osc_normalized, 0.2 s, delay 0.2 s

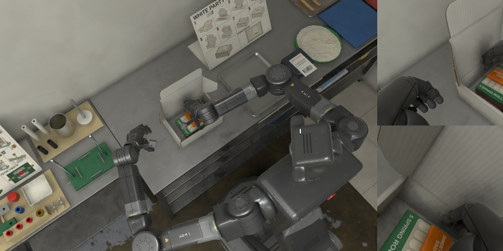R 514 88 893, 0 0 -100, 100 -3 0, 92, tips 16 -8 124, 21 98 127, 4 101 125, -12 102 121, -28 102 104. L 488 314 1003, -10 -33 -94, -93 38 -4, 64, tips 15 -7 124, 21 -86 125, 4 -86 126, -12 -86 121, -28 -89 109. Base. Camera -43 423 2261, 36 -20 -91, -58 -81 -5

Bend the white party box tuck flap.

[-0.084, -0.047, 0.251, -0.004, -0.052, 0.000, -0.92, 0.000, 0.000, 0.000, 0.000, 0.000, 0.000, 0.000, 0.000, 0.000, 0.000, 0.000, 0.000, 0.000, 0.000, 0.000, 0.000, 0.000, 0.000, 0.000, 0.000, 0.000, -0.34, 0.000, 0.000, 0.000, 0.000, 0.000, 0.000, 0.000, 0.000, 0.000, 0.000, 0.000, 0.000, 0.000, 0.000, 0.000, 0.000, 0.000, 0.000]
